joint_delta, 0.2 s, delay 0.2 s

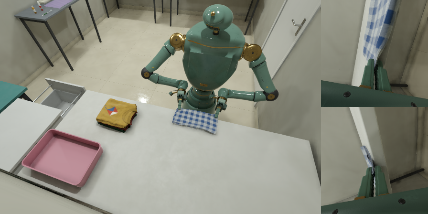R joints 54 42 -115 127 -15 -111 54, 401 -130 7, 97 15 -21, -22 2 -98, 5. L joints 40 45 -100 127 -26 -100 41, 398 133 5, 97 -14 -20, -21 1 -98, 5. Torso joints 262. Base. Camera 1147 4 964, -59 -22 -78, -31 95 -3

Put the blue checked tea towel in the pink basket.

R499500500499500501500495 L501500502502507501496495 B500500500
